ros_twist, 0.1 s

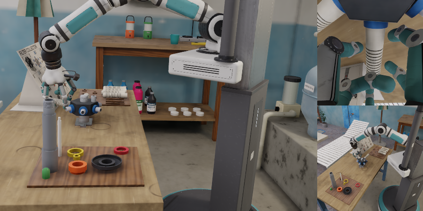R 549 410 67, 3 -26 -97, 74 66 -15, 75, tips 0 -32 146, 54 -17 147, 21 28 147, -41 55 147, 20 7 93. Base. Camera -483 1528 482, 44 -85 -27, -88 -47 6

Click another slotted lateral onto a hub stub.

twist: {linear: {x: 0.000, y: 0.000, z: 0.000}, angular: {x: 0.00, y: 0.00, z: 0.00}}
gripper: {position: 0.073}
thumb: {thumb_x: 0.000, thumb_y: 0.000, thumb_z: 0.000}
index: {index_x: 0.000, index_y: 0.000, index_z: 0.000}
middle: {middle_x: -0.010, middle_y: 0.001, middle_z: 0.002}
ring: {ring_x: 0.000, ring_y: 0.000, ring_z: 0.000}
little: {little_x: 0.000, little_y: 0.000, little_z: 0.000}
cmd_vel: {linear: {x: 0.000, y: 0.000}, angular: {z: 0.00}}
